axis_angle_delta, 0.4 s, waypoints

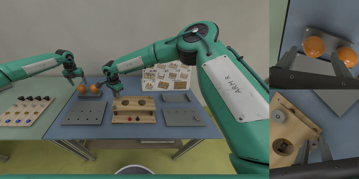R 566 128 104, 0 0 -100, 62 79 0, 24. L 668 419 129, 0 0 -100, 17 -99 0, 79. Base. Head 0 42. Camera 139 2 552, 74 0 -67, 0 -100 0

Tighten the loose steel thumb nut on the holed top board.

right position: -0.1 0.1 -0.2; rotation: -0.02 0.02 -1.00 36.0; gripper: 3.5
left position: 0.0 0.0 0.0
base: 0.0 0.0 0.0
head: -0.2 0.0
